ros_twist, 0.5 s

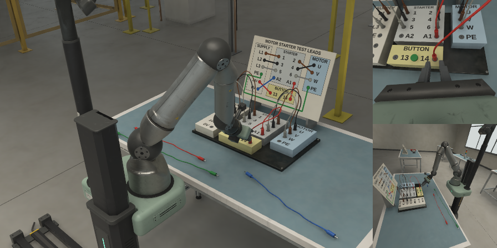R 507 -54 935, 70 10 -71, 13 -99 0, 20. Base. Camera -709 -1002 1888, 60 63 -49, 70 -71 -7

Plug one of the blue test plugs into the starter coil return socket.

twist: {linear: {x: -0.117, y: -0.096, z: 0.113}, angular: {x: -0.11, y: 0.48, z: 0.33}}
gripper: {position: 0.020}
cmd_vel: {linear: {x: 0.000, y: 0.000}, angular: {z: 0.000}}
